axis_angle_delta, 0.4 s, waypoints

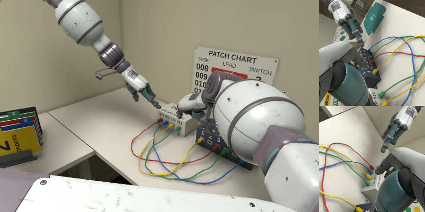R 702 89 205, 39 19 -90, -28 96 8, 85, tips 21 -13 152, 21 130 153, 9 55 93. L 629 337 207, 42 4 -90, -28 96 -9, 86, tips 21 14 151, 21 -130 153, 9 -55 93. Base. Camera 246 -437 611, 45 78 -44, 87 -50 1

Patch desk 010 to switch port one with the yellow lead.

done
